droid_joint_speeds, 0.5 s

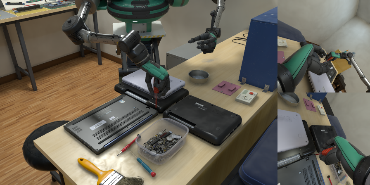R joints 71 19 -62 71 77 -69 -41, 580 4 100, 6 -7 -100, 17 98 -6, 10, tips 16 33 124, 24 58 125, 6 58 124, -10 43 56, -22 42 51. L joints -66 58 31 138 41 22 95, 363 211 207, 37 -93 -2, -93 -36 -3, 42, tips 15 -18 124, 23 -75 126, 6 -75 125, -10 -40 66, -21 -39 60. Torso joints 228. Base. Camera 1373 -137 584, -85 8 -51, 11 99 -2

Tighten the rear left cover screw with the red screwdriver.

[0.09, -0.18, 0.03, -0.40, 0.24, -0.28, -0.75, 0.99, 0.000, 0.000, 0.000, 0.000, 0.000, 0.000, 0.000, 0.000, 0.000, 0.000, 0.000, 0.000, 0.000, 0.000, 0.000, 0.00, 0.00, 0.00, 0.00, 0.00, 0.00, 0.00, 0.56, 0.000, 0.000, 0.000, 0.000, 0.000, 0.000, 0.000, 0.000, 0.000, 0.000, 0.000, 0.000, 0.000, 0.000, 0.000, 0.000, 0.000, 0.000, 0.000]
